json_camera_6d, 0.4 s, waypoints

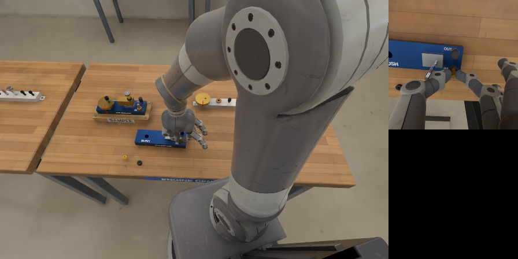R -53 33 750, 0 53 85, 100 3 -2, 5, tips 0 -15 176, 30 95 176, 0 13 178, -30 95 176. Base. Camera 720, 0 -53 -85
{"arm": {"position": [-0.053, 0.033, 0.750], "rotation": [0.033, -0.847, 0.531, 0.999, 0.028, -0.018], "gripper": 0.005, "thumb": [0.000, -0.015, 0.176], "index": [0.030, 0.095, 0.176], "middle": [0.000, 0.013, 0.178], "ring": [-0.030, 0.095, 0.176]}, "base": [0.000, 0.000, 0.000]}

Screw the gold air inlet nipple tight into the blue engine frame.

{"arm": {"position": [-0.052, 0.033, 0.751], "rotation": [-0.335, -0.797, 0.503, 0.942, -0.283, 0.179], "gripper": 0.008, "thumb": [0.000, -0.017, 0.176], "index": [0.030, 0.095, 0.176], "middle": [0.000, 0.016, 0.178], "ring": [-0.030, 0.096, 0.176]}, "base": [0.000, 0.000, 0.000]}
